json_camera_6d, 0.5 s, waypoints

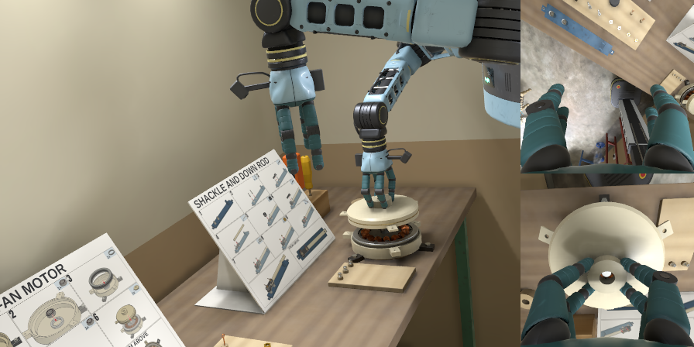R 307 67 1604, 16 95 26, -49 31 -81, 33, tips 19 -25 130, 19 25 130, -19 23 130, -19 -23 130. L 63 -32 975, 16 95 27, -3 -27 96, 112, tips 19 66 131, 19 -66 131, -19 -66 131, -19 66 131. Base. Camera 677, -16 -95 -27
{"right": {"position": [0.307, 0.067, 1.604], "rotation": [0.855, -0.003, -0.518, -0.493, 0.306, -0.815], "gripper": 0.033, "thumb": [0.019, -0.025, 0.130], "index": [0.019, 0.025, 0.130], "middle": [-0.019, 0.023, 0.130], "ring": [-0.019, -0.023, 0.130]}, "left": {"position": [0.063, -0.032, 0.975], "rotation": [-0.987, 0.163, 0.014, -0.030, -0.267, 0.963], "gripper": 0.112, "thumb": [0.019, 0.066, 0.131], "index": [0.019, -0.066, 0.131], "middle": [-0.019, -0.066, 0.131], "ring": [-0.019, 0.066, 0.131]}, "base": [0.000, 0.000, 0.000]}

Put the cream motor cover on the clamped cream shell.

{"right": {"position": [0.315, 0.111, 1.617], "rotation": [0.856, -0.001, -0.518, -0.493, 0.305, -0.815], "gripper": 0.018, "thumb": [0.018, 0.002, 0.119], "index": [0.021, -0.016, 0.108], "middle": [-0.017, -0.016, 0.108], "ring": [-0.017, 0.016, 0.109]}, "left": {"position": [0.064, -0.032, 0.975], "rotation": [-0.987, 0.162, 0.014, -0.031, -0.268, 0.963], "gripper": 0.112, "thumb": [0.019, 0.066, 0.131], "index": [0.019, -0.066, 0.131], "middle": [-0.019, -0.066, 0.131], "ring": [-0.019, 0.066, 0.131]}, "base": [0.000, 0.000, 0.000]}
